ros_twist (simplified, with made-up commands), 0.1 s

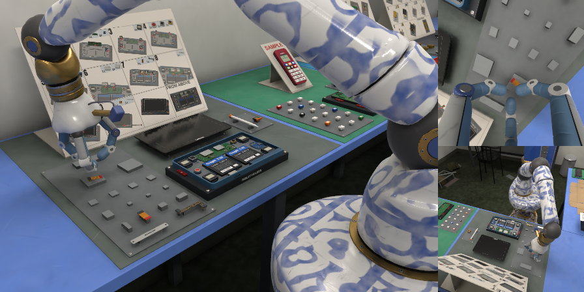R 586 205 40, 0 -18 -98, 5 98 -18, 17, tips 0 -16 133, 15 8 132, -14 8 132. Base. Camera -84 497 419, 65 -61 -45, -68 -73 -1

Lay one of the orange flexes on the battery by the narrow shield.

twist: {linear: {x: 0.000, y: 0.000, z: 0.000}, angular: {x: 0.00, y: 0.00, z: 0.00}}
gripper: {position: 0.018}
thumb: {thumb_x: 0.000, thumb_y: 0.000, thumb_z: 0.000}
index: {index_x: 0.000, index_y: 0.000, index_z: 0.000}
middle: {middle_x: 0.000, middle_y: 0.000, middle_z: 0.000}
cmd_vel: {linear: {x: 0.000, y: 0.000}, angular: {z: 0.00}}
